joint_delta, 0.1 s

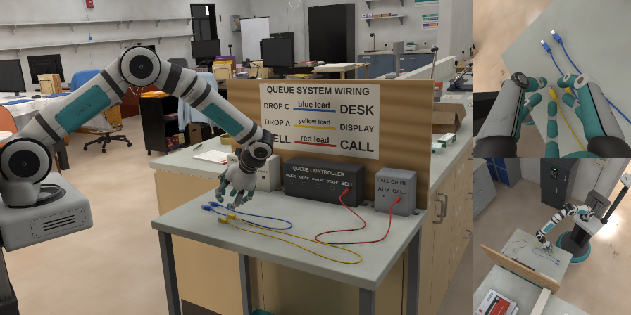R joints 16 50 84 35 69 40, 623 -14 944, -12 60 -79, 21 -76 -61, 39, tips 0 -27 147, 26 -8 146, 16 22 147, -16 22 147, -26 -9 146. Torso joints 736. Base. Camera -87 -1171 1467, 52 81 -28, 82 -56 -7

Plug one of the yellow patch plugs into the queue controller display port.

R503529485500517492499t500500500i500500500m500500500r500500500l500500500 B500500500
